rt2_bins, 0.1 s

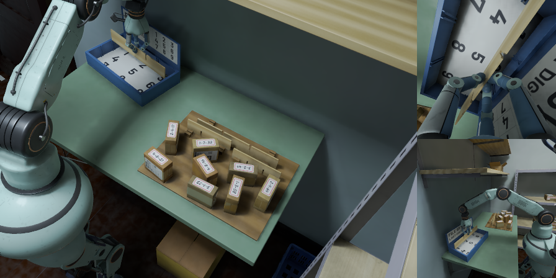R 610 142 110, -5 2 -100, 98 -19 -5, 0, tips 0 -10 146, 6 4 145, -5 4 146. Base. Camera -302 -671 1047, 57 28 -78, 53 -85 8

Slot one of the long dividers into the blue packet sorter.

0 128 127 127 128 128 128 242 128 128 128 128 128 128 128 128 128 128 128 128
